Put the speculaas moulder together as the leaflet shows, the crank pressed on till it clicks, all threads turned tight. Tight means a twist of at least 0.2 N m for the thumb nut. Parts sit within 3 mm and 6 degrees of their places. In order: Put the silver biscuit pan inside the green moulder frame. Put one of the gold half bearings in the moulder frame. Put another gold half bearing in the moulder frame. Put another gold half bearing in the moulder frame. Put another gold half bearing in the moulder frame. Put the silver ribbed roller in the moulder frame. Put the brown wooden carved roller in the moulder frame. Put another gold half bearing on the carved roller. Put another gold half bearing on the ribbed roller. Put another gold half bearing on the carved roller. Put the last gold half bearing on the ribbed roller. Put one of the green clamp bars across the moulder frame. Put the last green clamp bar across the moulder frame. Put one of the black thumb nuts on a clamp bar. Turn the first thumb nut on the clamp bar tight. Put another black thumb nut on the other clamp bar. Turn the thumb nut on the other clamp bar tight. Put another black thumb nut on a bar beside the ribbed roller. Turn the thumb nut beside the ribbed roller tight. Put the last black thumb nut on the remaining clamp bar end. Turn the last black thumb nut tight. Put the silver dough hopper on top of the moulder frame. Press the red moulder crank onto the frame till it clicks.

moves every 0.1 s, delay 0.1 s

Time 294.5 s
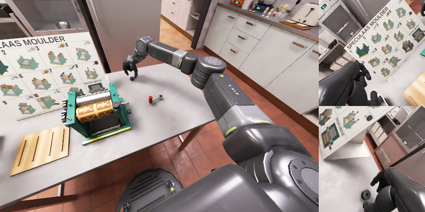C554 R461606387500600500410500544023t515521624i515573625m506543574r490540566l478539559e545556331 L358562288500600500523500403018t517476606i517431607m506456574r490460566l479460559e371535189

R501510500t499495501i499504501m500500501r500500501l500500501
Rt500496501
hold
hold
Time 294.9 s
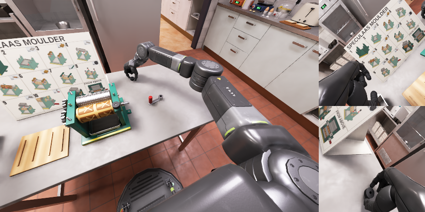C554 R461611387500600499410500544021t515522624i515572625m506543574r490540566l479539560e545558330 L358562288500600500523500403018t517476606i517431607m506456574r490460566l479460559e371535189

hold
Rt500506500i500495500
hold
Rt500506500i500495500
Rt500505500i500495500
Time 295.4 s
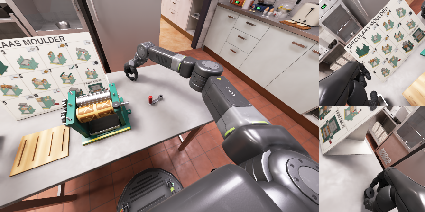C554 R461611388500600499410500544017t515525625i515570625m506543574r490540566l478539560e545558330 L358562288500600500523500403018t517476606i517431607m506456574r490460566l479460559e371535189

Rt500505500i500495500
Rt500505500i500495500
Rt500503499i500497499r500500499
Rt500508498i501492498m500500498r500500498l501500498
Rt501513496i502487496m500500497r500500497l501500497
